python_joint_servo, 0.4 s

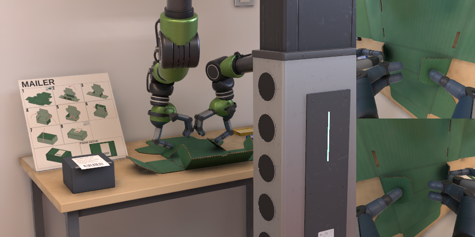R joints -16 6 74 -10 -83 -69, 476 -57 45, 2 50 -87, 5 86 50, 47, tips 0 -34 131, 12 30 131, -12 30 131. L joints -18 9 71 -10 -82 -74, 483 42 45, -2 -50 -87, 5 86 -50, 48, tips 0 34 130, 12 -31 131, -12 -31 130. Torso joints 779. Base. Camera -1144 843 492, 88 -43 -20, -44 -90 -3
right.servo_j([-0.281, 0.106, 1.286, -0.166, -1.451, -1.212])
right.gripper.move(0.047)
right.move_thumb(0.000, -0.034, 0.131)
right.move_index(0.012, 0.030, 0.131)
right.move_middle(-0.012, 0.030, 0.131)
left.servo_j([-0.309, 0.150, 1.232, -0.172, -1.425, -1.287])
left.gripper.move(0.048)
left.move_thumb(0.000, 0.034, 0.130)
left.move_index(0.012, -0.031, 0.131)
left.move_middle(-0.012, -0.031, 0.130)
torso.move(0.779)
base.move(0.000, 0.000, 0.000)

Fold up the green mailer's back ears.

right.servo_j([-0.279, 0.120, 1.212, -0.167, -1.389, -1.204])
right.gripper.move(0.048)
right.move_thumb(0.000, -0.034, 0.130)
right.move_index(0.012, 0.031, 0.131)
left.servo_j([-0.309, 0.163, 1.169, -0.174, -1.372, -1.277])
left.gripper.move(0.049)
left.move_thumb(0.000, 0.034, 0.129)
